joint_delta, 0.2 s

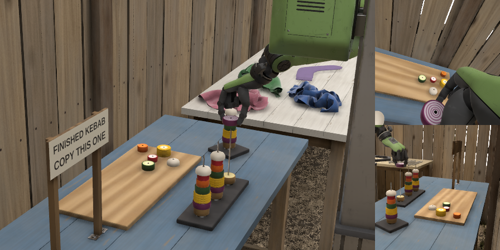R joints -48 45 139 -54 68, 271 -258 215, 8 19 -98, 93 -36 0, 26, tips 15 17 124, 15 73 125, 7 45 63, -10 43 56. Torso joints 925. Base. Camera -91 1356 802, 27 -90 -35, -95 -30 3

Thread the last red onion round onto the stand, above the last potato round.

R496493487518490485t501510498i501491498r500500500 B500500500
